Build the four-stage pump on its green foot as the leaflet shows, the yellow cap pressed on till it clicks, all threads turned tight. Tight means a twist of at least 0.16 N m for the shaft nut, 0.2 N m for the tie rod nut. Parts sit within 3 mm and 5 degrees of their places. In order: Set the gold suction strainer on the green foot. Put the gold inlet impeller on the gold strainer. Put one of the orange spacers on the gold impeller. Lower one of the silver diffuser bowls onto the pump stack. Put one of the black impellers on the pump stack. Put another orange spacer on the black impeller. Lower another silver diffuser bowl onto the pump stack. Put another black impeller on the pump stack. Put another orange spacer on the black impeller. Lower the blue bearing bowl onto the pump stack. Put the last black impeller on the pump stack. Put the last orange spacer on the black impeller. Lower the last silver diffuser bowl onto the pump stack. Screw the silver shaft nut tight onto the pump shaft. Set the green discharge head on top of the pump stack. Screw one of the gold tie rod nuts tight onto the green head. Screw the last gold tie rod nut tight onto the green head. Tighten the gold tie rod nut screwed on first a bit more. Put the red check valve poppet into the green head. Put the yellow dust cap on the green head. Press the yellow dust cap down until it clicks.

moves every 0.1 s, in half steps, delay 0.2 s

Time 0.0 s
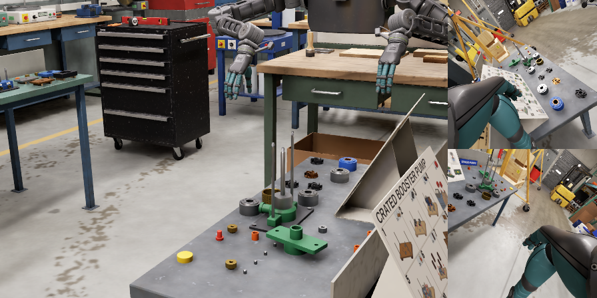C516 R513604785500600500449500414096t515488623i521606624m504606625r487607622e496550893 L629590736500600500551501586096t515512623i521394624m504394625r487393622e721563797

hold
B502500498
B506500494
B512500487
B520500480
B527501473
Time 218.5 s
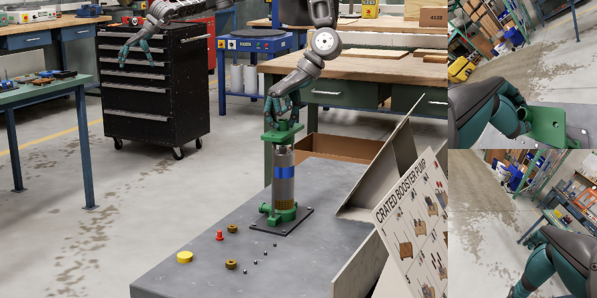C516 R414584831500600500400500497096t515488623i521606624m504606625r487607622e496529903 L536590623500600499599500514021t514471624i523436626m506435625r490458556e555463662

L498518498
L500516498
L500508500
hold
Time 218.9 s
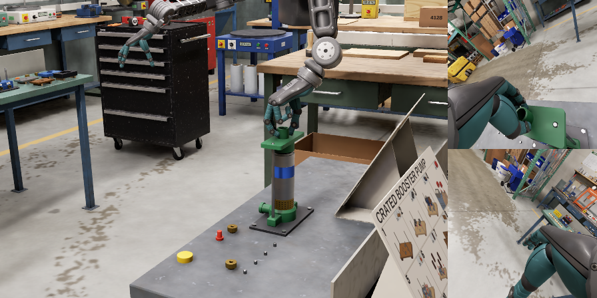C516 R414584831500600500400500497096t515488623i521606624m504606625r487607622e496529903 L536596623500600499599501514021t514471624i523436626m506435625r490458556e556467659

hold
hold
L500500498t502483495i499510497m500509497
L498498498t501500500i500501500m500501500
Lt500502500i500498500m500498500
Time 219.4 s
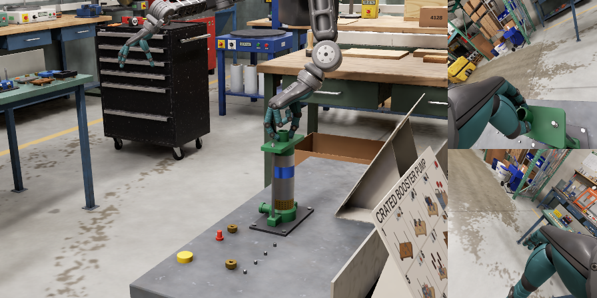C516 R414584831500600500400500497096t515488623i521606624m504606625r487607622e496529903 L536597623499600499599501514021t514471624i524436626m506435625r490458556e556468659

Lt500503500i499495500m500496500
L502498500t500508499i500489499m500489499r500501502
L502494500t500509500r500501505
L502478502t501505500i500495500m500495500r500501505
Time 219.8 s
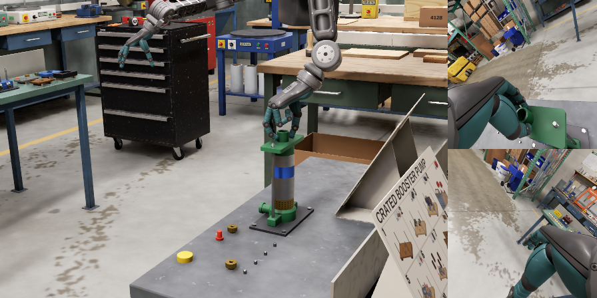C516 R414584831500600500400500497096t515488623i521606624m504606625r487607622e496529903 L536597623499600499599501514028t514475624i523432626m506432626r490458556e556468659

L500458502500500498500m500500501r500501506
L500432500t500499500i500501500m500502500r500501505
L500416500t500499500m500501500
L500422500r500500502e475448542
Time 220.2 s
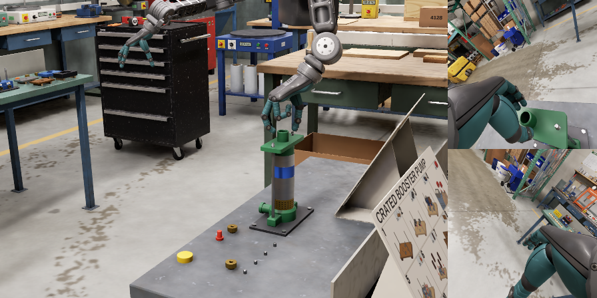C516 R414584831500600500400500497096t515488623i521606624m504606625r487607622e496529903 L536593623500600499599500514042t515482624i524425626m506424626r490459562e555464661

L500444500
L500472500
L500490500
hold
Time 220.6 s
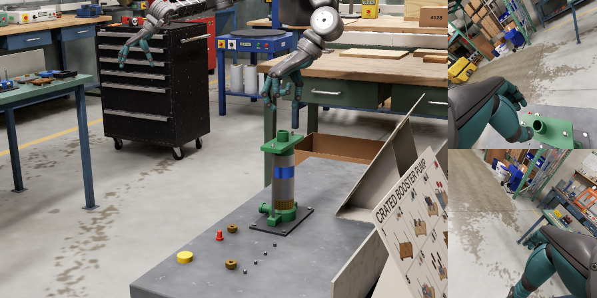C516 R414584831500600500400500497096t515488623i521606624m504606625r487607622e496529903 L536577623500600499599500514041t515481624i524426625m506425625r490460566e551454669

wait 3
L498502498500498500500
L495504493498496500500e517500498
L494506489498492500500e529500496
L493508486498490500500e538502494
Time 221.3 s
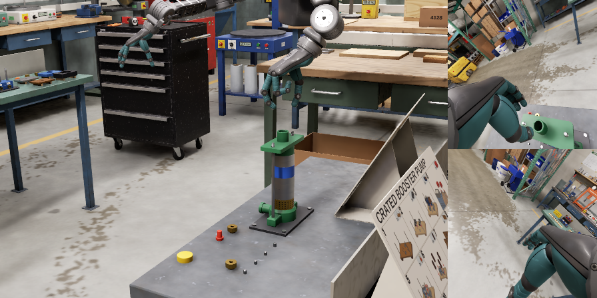C516 R414584831500600500400500497096t515488623i521606624m504606625r487607622e496529903 L536577623500600499599500515041t515481624i524426625m506425625r490460566e551453669

L489512483496486499500e542504495
L486512481496484501500e548506494
L482512480496482501500e553510493
L480512477498482500500e559514492
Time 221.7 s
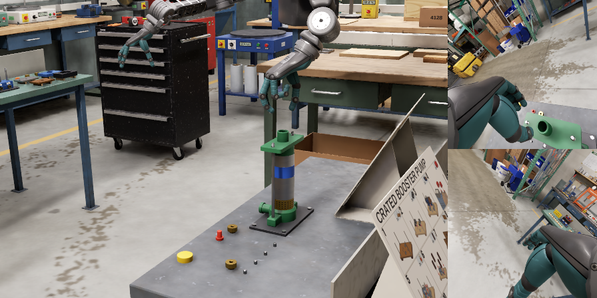C516 R414584831500600500400500497096t515488623i521606624m504606625r487607622e496529903 L534579620501600497597500523041t515481624i524426625m506425625r490460566e558454668

L475512476498480500500e561520491
L473512476498478502500e563524491
L470510479498476502500e561530491
L467506481500476500500e561534491
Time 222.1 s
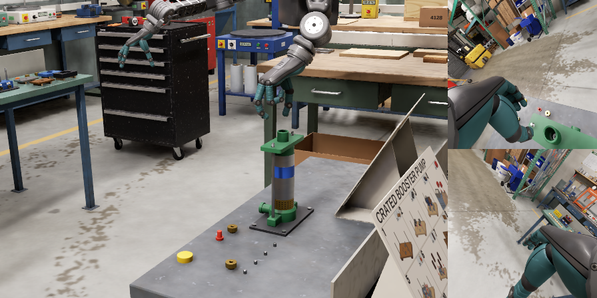C516 R414584831500600500400500497096t515488623i521606624m504606625r487607622e496529903 L529581615501600496593501536041t515481624i524426625m506425625r490460566e569457666

L463504480500476500500
L462500479500476502500
L462498486502478502500
L464492486502478500500e545546491
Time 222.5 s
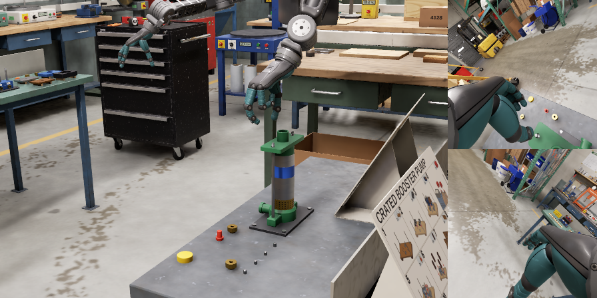C516 R414584831500600500400500497096t515488623i521606624m504606625r487607622e496529903 L522583611501600496586501551041t515481624i524426625m506425625r490460566e581463664

L464490488502478500500
L466488488502480502500e532546493
L469488491502482502500e524542493
L473486494502486500500e520536494
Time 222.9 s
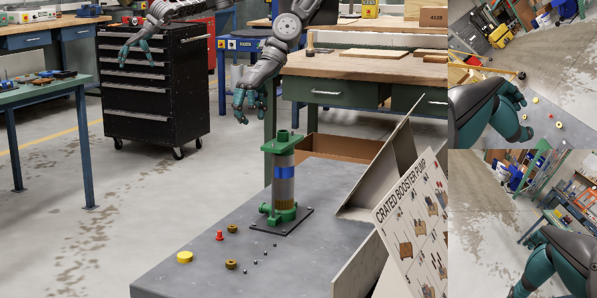C516 R414584831500600500400500497096t515488623i521606624m504606625r487607622e496529903 L515581609501600498577501564041t515481624i524426625m506425625r490460566e589473661

L474486496502488500500e514534493
L478488497502490500500e511528494
L484490499502490500500e505522495
L490492498e506510499
